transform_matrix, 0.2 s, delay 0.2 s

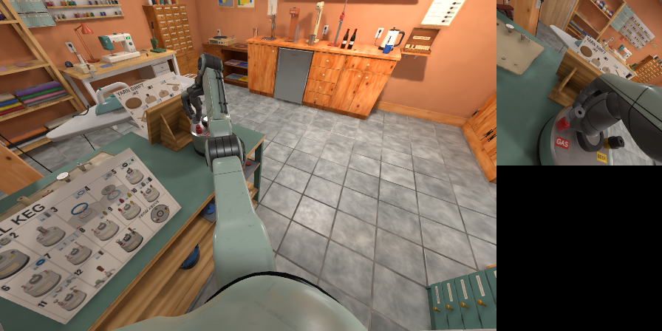R 697 524 233, 1 3 -100, 27 96 3, 20, tips 20 37 149, 31 76 150, 8 76 150, -13 52 67. Base. Head 21 45. Camera 106 29 637, 66 25 -71, 36 -93 0
matrix: -0.963 0.270 0.008 0.697 0.270 0.962 0.031 0.524 0.000 0.032 -0.999 0.233; gripper: 0.020; thumb: 0.020 0.037 0.149; index: 0.031 0.076 0.150; middle: 0.008 0.076 0.150; ring: -0.013 0.052 0.067
base: 0.000 0.000 0.000
head: 0.368 0.787

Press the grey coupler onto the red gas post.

matrix: -0.963 0.270 0.010 0.697 0.271 0.962 0.029 0.524 -0.002 0.030 -1.000 0.225; gripper: 0.005; thumb: 0.022 0.051 0.146; index: 0.030 0.067 0.147; middle: 0.008 0.072 0.148; ring: -0.013 0.051 0.068
